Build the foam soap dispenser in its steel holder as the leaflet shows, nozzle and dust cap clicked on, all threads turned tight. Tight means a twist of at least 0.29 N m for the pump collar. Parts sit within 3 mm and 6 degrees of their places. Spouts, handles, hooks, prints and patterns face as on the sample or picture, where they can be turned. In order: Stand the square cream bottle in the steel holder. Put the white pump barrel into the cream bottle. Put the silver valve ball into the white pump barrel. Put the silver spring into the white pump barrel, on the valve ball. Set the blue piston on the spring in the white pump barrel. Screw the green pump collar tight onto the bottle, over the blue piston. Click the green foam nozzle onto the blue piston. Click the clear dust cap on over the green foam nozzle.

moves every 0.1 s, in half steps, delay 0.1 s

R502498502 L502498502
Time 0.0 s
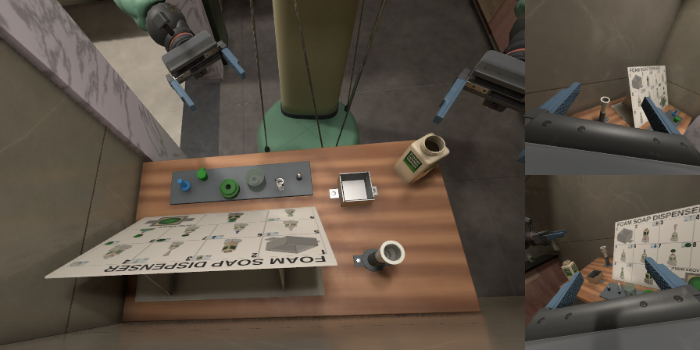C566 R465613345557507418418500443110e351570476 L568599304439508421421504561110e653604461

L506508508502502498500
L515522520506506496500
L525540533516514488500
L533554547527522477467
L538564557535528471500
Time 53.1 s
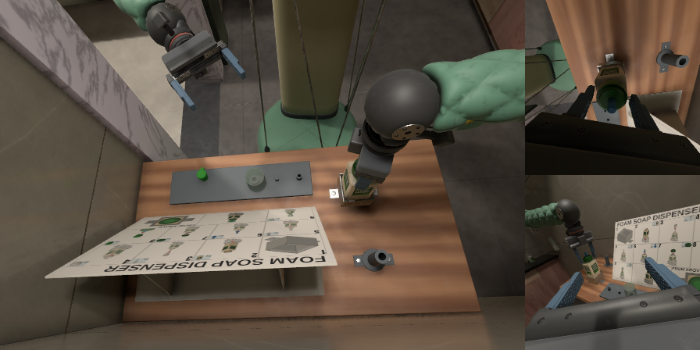C566 R465613345557507418418501443110e351569476 L536636308500600500486500401062e659563326

L502498502500388500500
L502498502500388500500e497540528
L502498502500386500500
L502498502500388500500
L502500502500386500500
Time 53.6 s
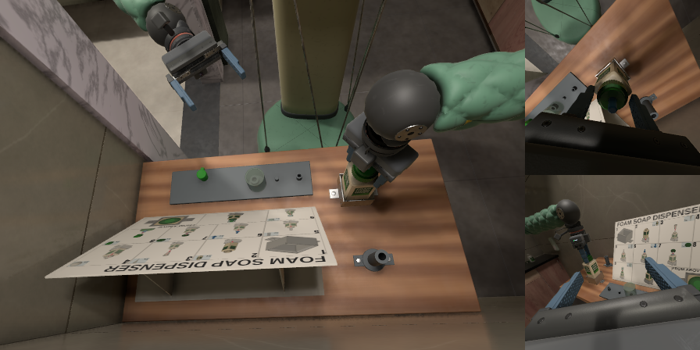C566 R465613345557507418418501443110e351569476 L536636308500600501577500436062e659575334

L502500502498386500500e489544534
L502498502498386500500
L502498502500386500500
L502498502500388500500
L502498502500388500500e481550541
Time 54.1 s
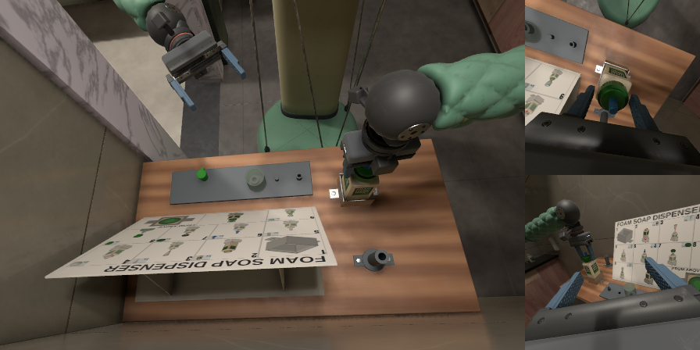C566 R465613345557507418418501443110e351569476 L536636308500600500595500532062e656587345

L502498502500388500500
L500498502500400500500
L502498502498418500500
L502500502498452500500
hold
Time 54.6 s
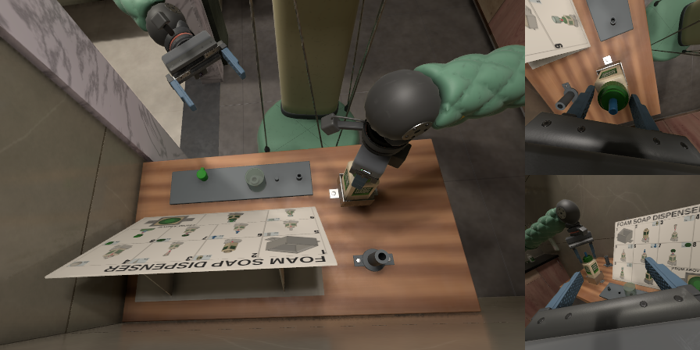C566 R465613345557507418418501443110e351569476 L536636308500600500544500590062e651599356

L502498500
hold
L502498500500500500483
hold
hold
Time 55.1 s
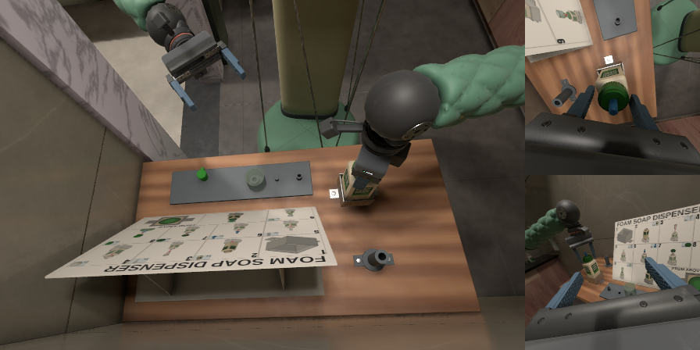C566 R465614345557507418418501443110e351569476 L536636308500600500543500590049e651599356

hold
L502496502500504500494
L502496502500526500500e507482480
L502498502500552500500
L502498502500578500500
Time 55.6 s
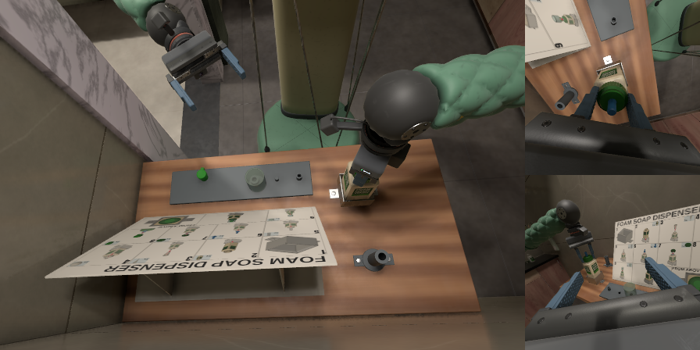C566 R465613345557507418418501443110e351569476 L536636308500600500559500581049e653595352

L502498502500598500500
L502498502500612500500e519444447
L502498502500614500500
L502498500500614500500
L502498500500614502500
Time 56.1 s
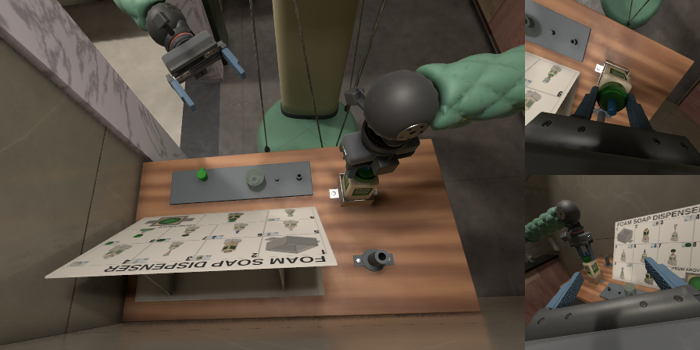C566 R465614345557507418418501443110e351569476 L536636308500600501600500499049e657583341

L502498500498614502500e509450458
L500498502498612502500
L500498500498612502500
L500498502498610502500
L500498502498612502500e501454464
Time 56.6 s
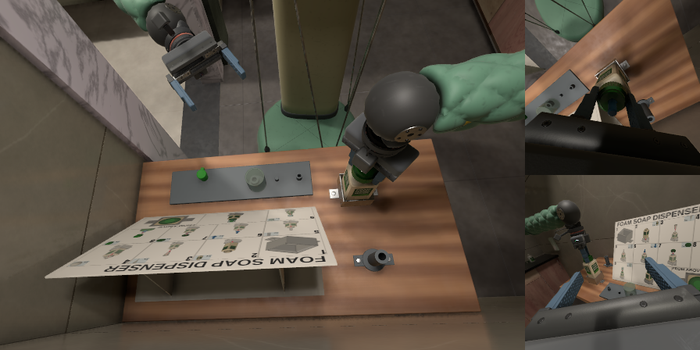C566 R465614345557507418418501443110e351569476 L536636308500600501553501415049e659571331

L498498502498616502500
L498498502498612502500
L498498502498610502500
L498498502500612502500
L498498502500608502500e495458468
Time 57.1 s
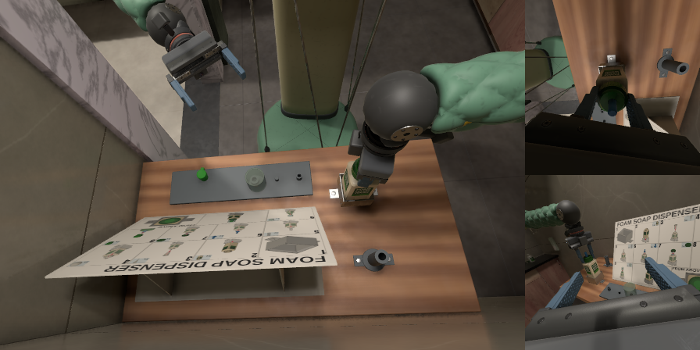C566 R465614345557507418418501443110e351569476 L536636308501600500455501411049e658560323

L500498502500588504500
L500498502500566504500
L498496502500546502500
L498496502500536502500
L498496504500532504500
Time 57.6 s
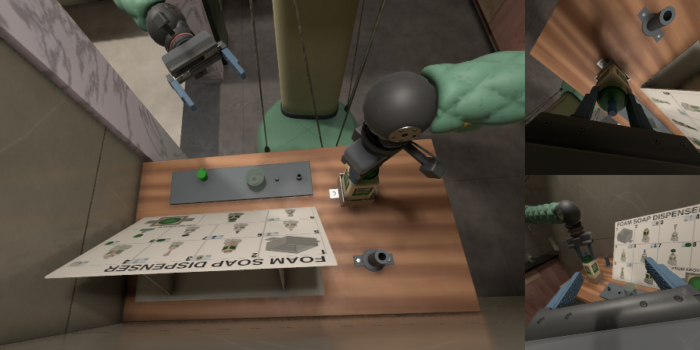C566 R465614345557507418418501443110e351569476 L536637308502600500414501449049e657554318

L498496504500532504500
L498496504500532504500
L502498502500496500500
hold
hold
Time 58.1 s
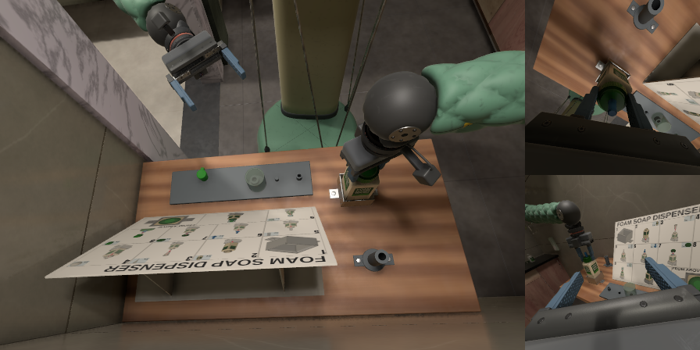C566 R465613345557507418418501443110e351569476 L536637308501600500410501457049e658553318

hold
hold
R508516508502498502500 L502498502500498500513
R512534516 L502494502
R519552524504496504500 L502482502
R523562527506494504500 L498470502
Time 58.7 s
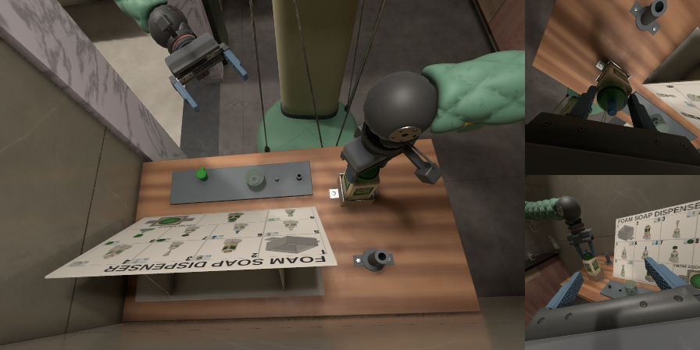C566 R466619347558509419419501442110e351570475 L536636308501600500410501456062e658552318

R523566527508494506500 L478464505500494500500
R523570527508494506500 L452464509500482500483
R523570527506494506500 L422470512500458500500
R521568527506494506500 L402480515500434500500
R521568529506494506500 L390490517500418500500
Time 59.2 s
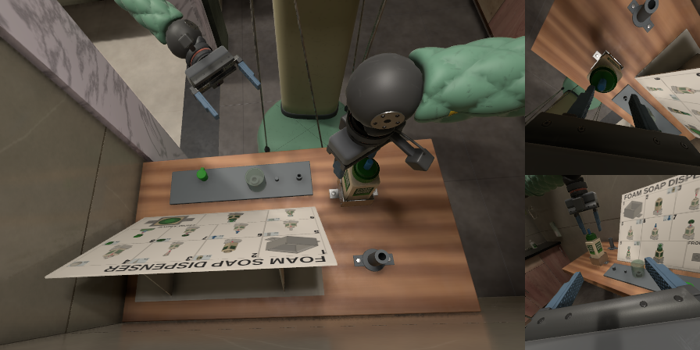C566 R472636354561516423422500438110e354575472 L524628309501600500421501438062e645558312

R523568529506494506500 L386498517498412502500e391572481
R523566527506494506500 L388508517498412502500
R525566527508494506500 L390514517498412502500
R525568529508494506500 L390520519500410500500
R523564527506494506500 L392522517498410500500
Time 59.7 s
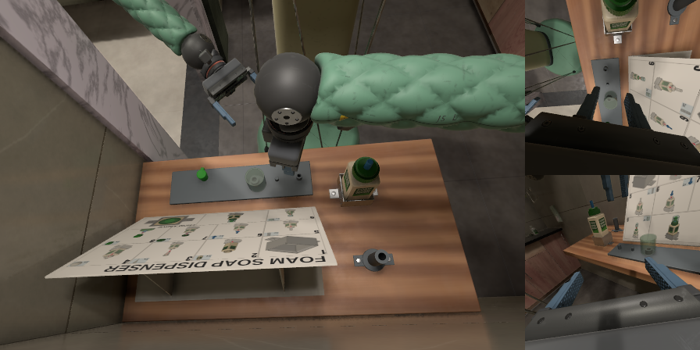C566 R477655361564523427425501434110e358582470 L495630313501600501488501401045e617578311

R517550522504496506500 L392528517498410502500
R512536516504496504500 L392532517498410502500
R508518510502498502500 L394538517498410502500
L398540515498412500500e391566551
L400548515498410500500e392564559
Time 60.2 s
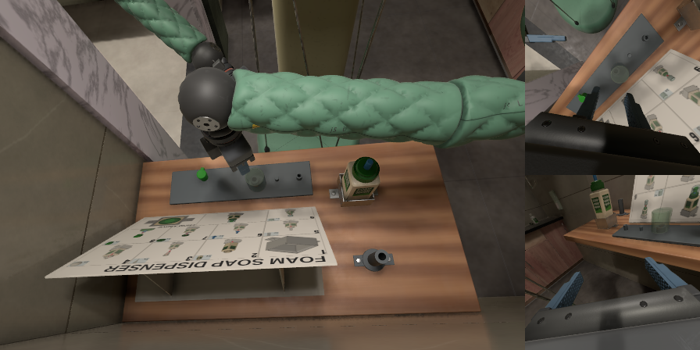C566 R480665364566527430427501432110e360585469 L467639317500600501563500422045e589599322

L404554515498412500500e394560565
L416560512498424502500
L428562510498440502500
L454556505498464502500
L476548505498482500500
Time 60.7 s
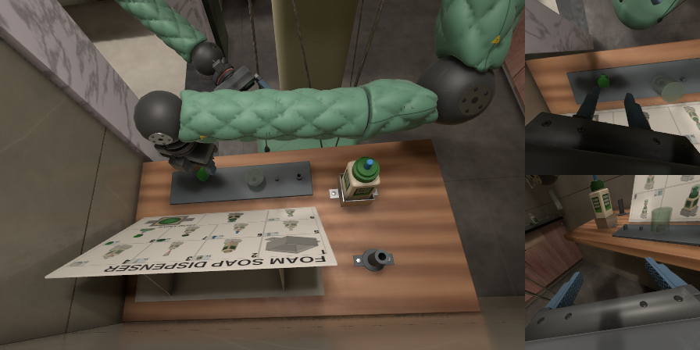C566 R480665365566527430427501432110e360585469 L444654320500600501597500478045e568611338

L494528500
L500512500
hold
hold
hold
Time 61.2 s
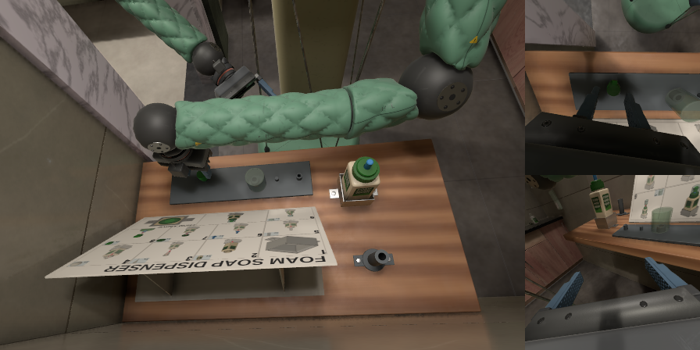C566 R480665364566527430427501432110e360585469 L442660321500600500598500482045e566612339

hold
hold
R504496502
hold
R504496502
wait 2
L502506504
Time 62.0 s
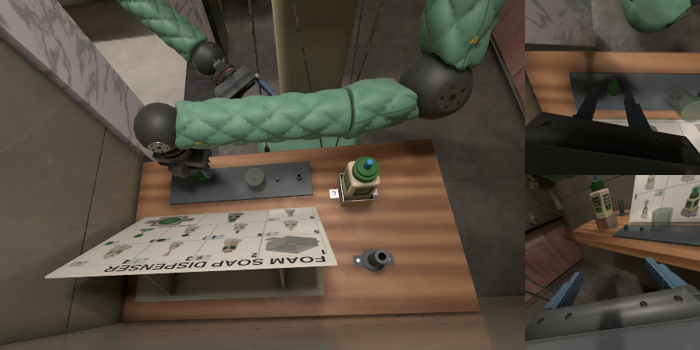C566 R481665364566527430427501432110e360585469 L442660321500600500598500482045e566612339

L502516508500500502500
L504522508
L504520504
L502516502
L502512502
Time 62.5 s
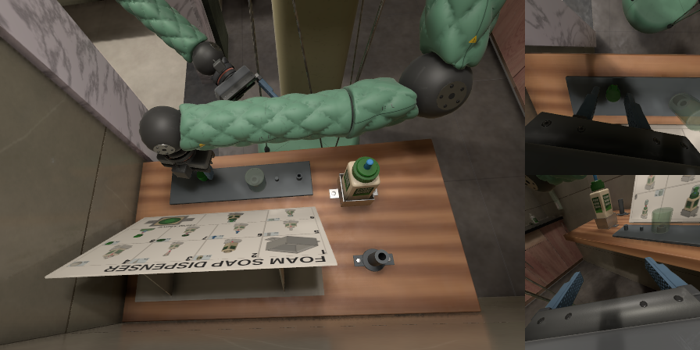C566 R481665365566527430427501432110e360585469 L442664321500600500598500482045e567613341

hold
hold
L502496500500500500477
hold
hold
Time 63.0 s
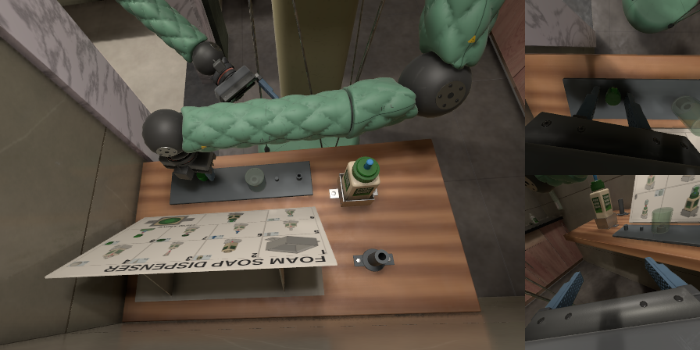C566 R481665364566527430427501432110e360585469 L442666321500600500598500482045e567614341

hold
hold
hold
L502482502500500500496e494492488
L504464502
L516452500
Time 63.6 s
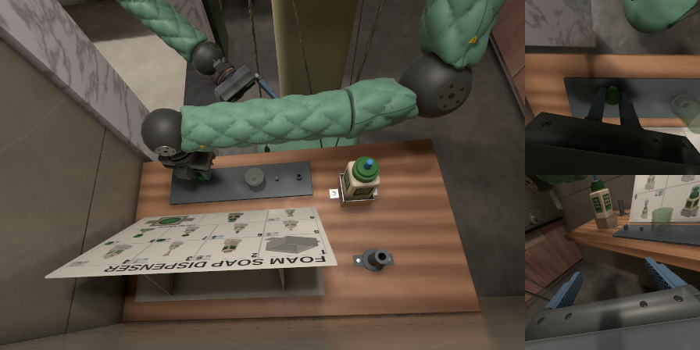C566 R481665364566527430427501432110e360585469 L442663321500600500598500482024e567613340

L534452499
L562446494
L584440490500498500500
L600436485500496500500e584488484
L604438487500496500500e586486486
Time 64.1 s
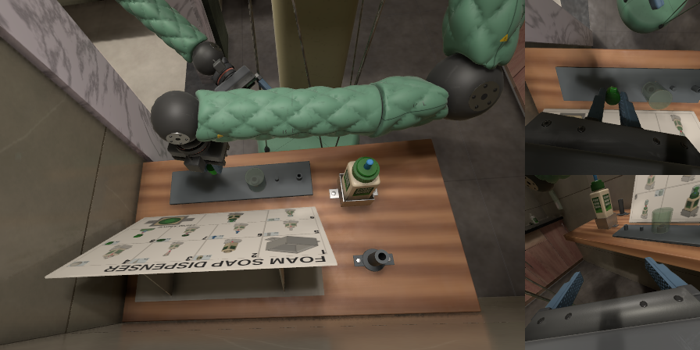C566 R481665365566527430427501432110e360585469 L458649319499600500599501483024e582611337

L606440485500496498500e586484488
L606444487500496498500e586484494
L604446487500496500500e588476490
L604448487500496500500e597454467
L606446485502496500500e601440461
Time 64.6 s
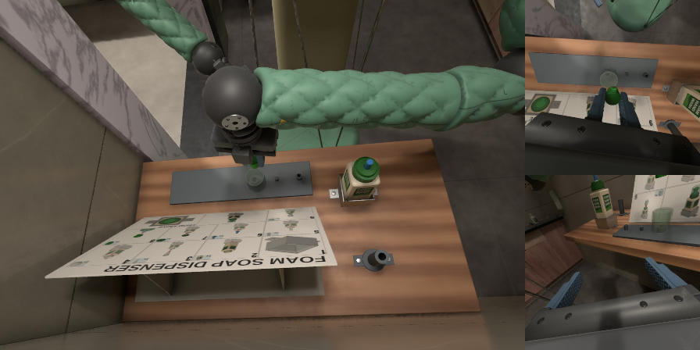C566 R481665365566527430427501432110e360585469 L485635315499600499599501486024e608605334

L608446485502496498500e605426457
L610448487502496498500e605430473
L608450487500496500500e600444493
L602454489500496500500e592458510
L592458490e580462512
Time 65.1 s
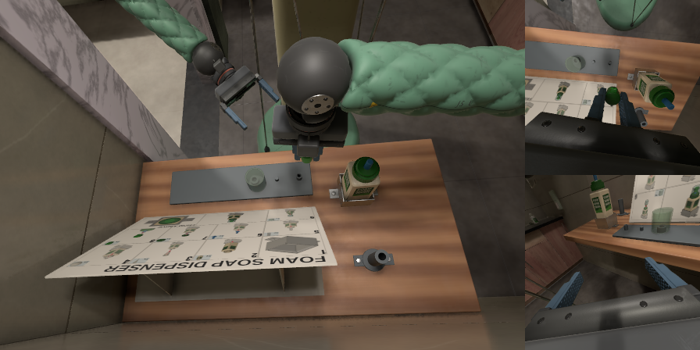C566 R481665364566527430427501432110e360585469 L513622312499600500599501490024e635589330

L574466490e564468512
L558476492500498500500e550474511
L538486497
L524492497
L512494500
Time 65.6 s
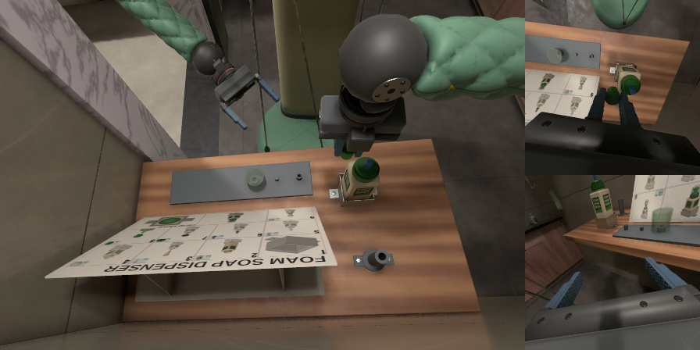C566 R481665364566527430427501432110e359585469 L525617310499600500600500491024e647584332

hold
hold
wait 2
L518498500
L536500497
L550504497
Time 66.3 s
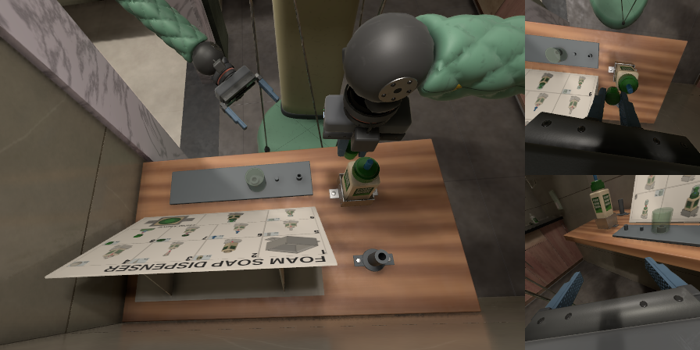C566 R481665364566527430427501432110e360585469 L528616309500600500600500491024e651582334

L554510497500498500500
L538520497
L520528497
R500498502 L504528500
L500522502
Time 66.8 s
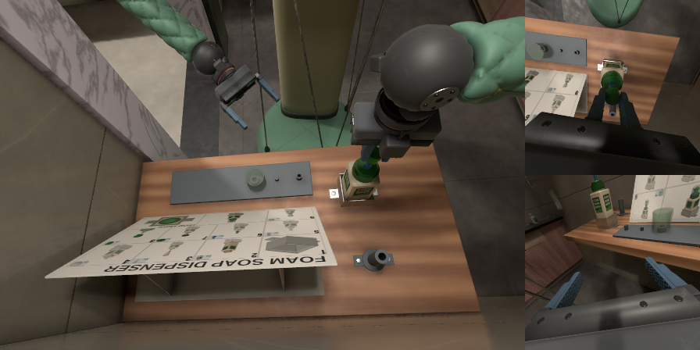C566 R481665365566527430427500432110e360585469 L537621308500600500600500492024e658580339

L500518502
L502520502
L504518502
L504520502
L504520502
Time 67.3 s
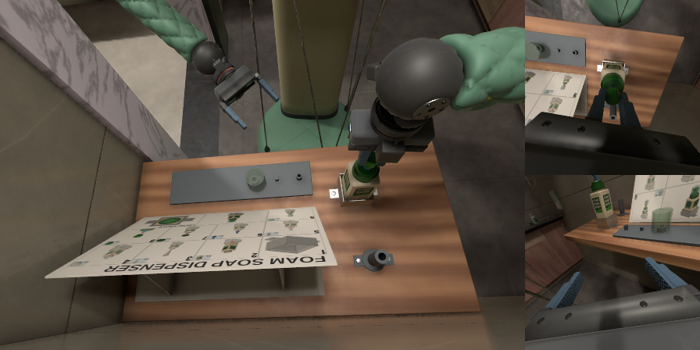C566 R481665365566527430427501432110e360585469 L536624308499600499600501492024e658581340

hold
hold
L504508502
L504504502500500498515
hold
hold
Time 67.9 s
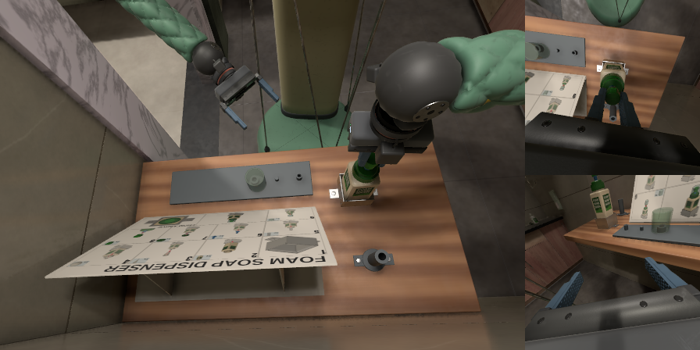C566 R481665365566527430427501432110e360585469 L536625308500600500600500492030e658582340

L502500504500500500500
L502492504
L502478504
L498464504502496500500
L486460508506486500500e482500482
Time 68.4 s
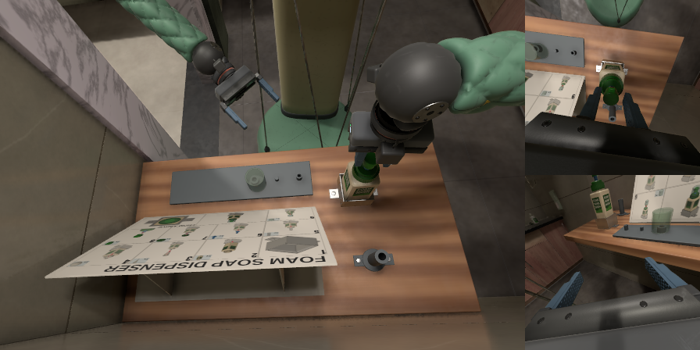C566 R481665365566527430427501432110e359584469 L537624308500600500600500492039e657581339

L470464517510474500500e465514481
L451480527520452501500e451526481
L437496534528432505528e452530485
L431512532532422511500e456542509
L429522532532418515500
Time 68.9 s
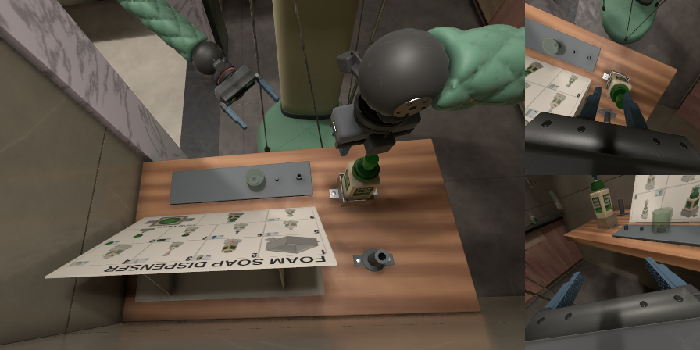C566 R481665365566527430427501432110e360584469 L525619314495599515595500531052e647588337

L431530532531416521500
L433534528527418525500
L435540522523418527500
L434542518517418530500
L434546514511418534500
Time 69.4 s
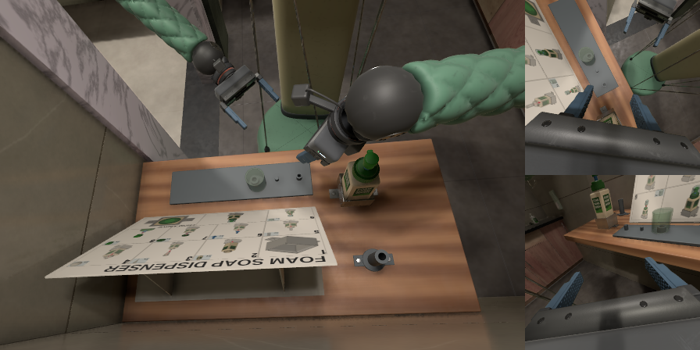C566 R481665365566527430427501432110e360584469 L507628320460589523549500587067e642607359

L436550510507416536500
L444550503503420534500e482560639
L448548501497426532500e470554639
L452546495493432530500
L452552491491434528500
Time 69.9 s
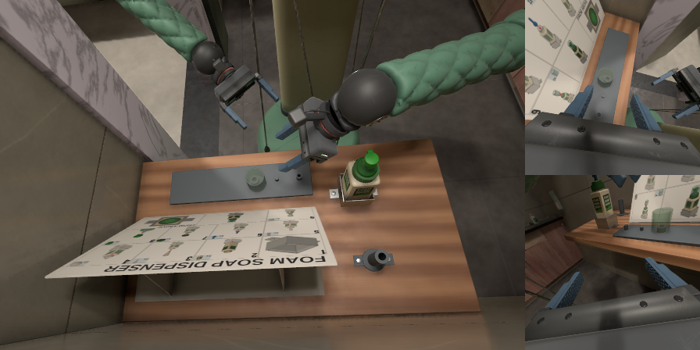C566 R481665365566527430427501432110e360584469 L491640321431571487481499598067e634623396

L458548489489448522500e396550659
L468540491490468512500e401536621
L480528491494484504500e424522576
L492514492e449512541
L500504496e465506527
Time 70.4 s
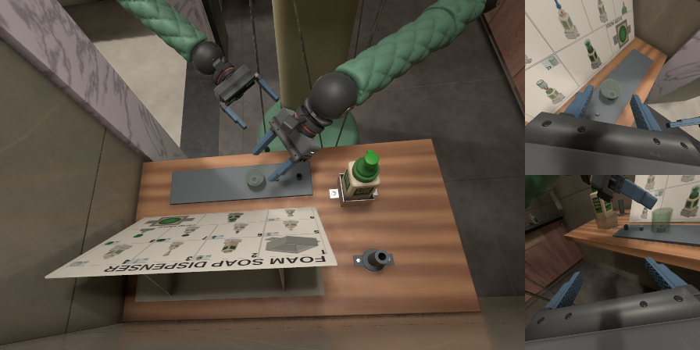C566 R480665365566527430427501432110e360585469 L482651319430560461451499587067e614631423

L502500500e473506523
Le476506517
hold
hold
L502498502
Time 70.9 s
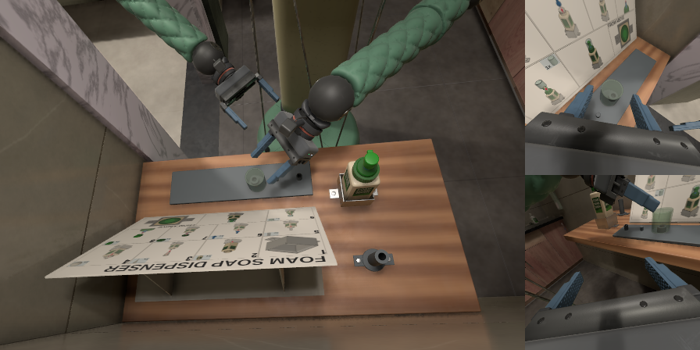C566 R481665365566527430427501432110e360585469 L482651318431560461451500587067e610632427

hold
L498504498e480502509
L490514496e455506521
L480524493e435510530
L476534489e427510528
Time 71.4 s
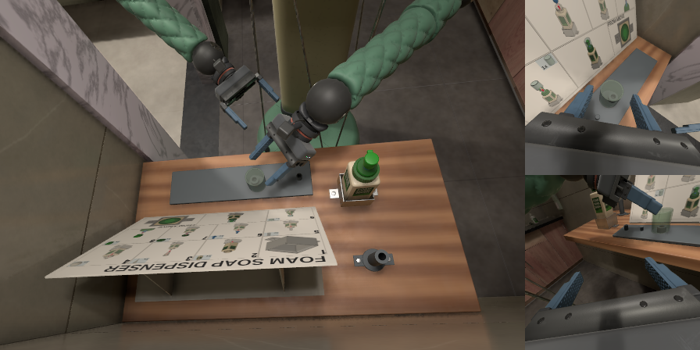C566 R481665365566527430427501432110e360585469 L480655317431560461451500587067e603633431

L474532487e431508522
L480528489e444504515
L488520492e456502511
L494512496e462502513
L498506498e472502511
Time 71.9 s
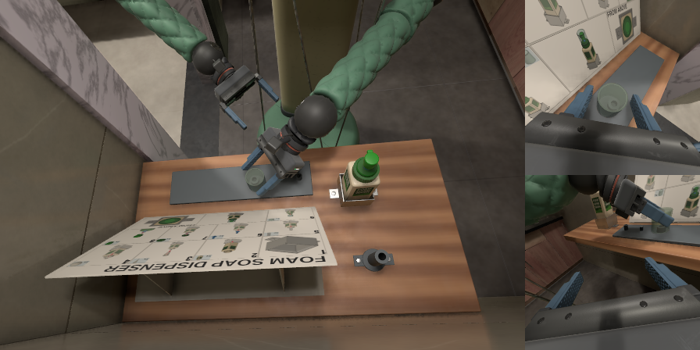C566 R481665365566527430427501432110e360585469 L475662314431560461451500587067e590634435

Le484500504
L500498500
L502498502500500500477
hold
hold
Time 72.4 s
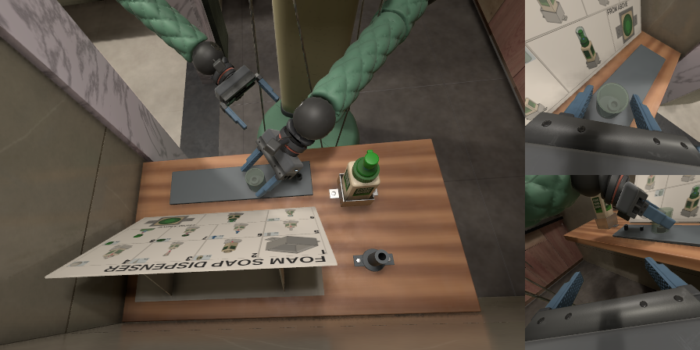C566 R481665365566527430427501432110e360585469 L474662314431561461451500587056e588634436

hold
L502498502500500500497
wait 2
L502482500
L502462500
L508438502500498500500
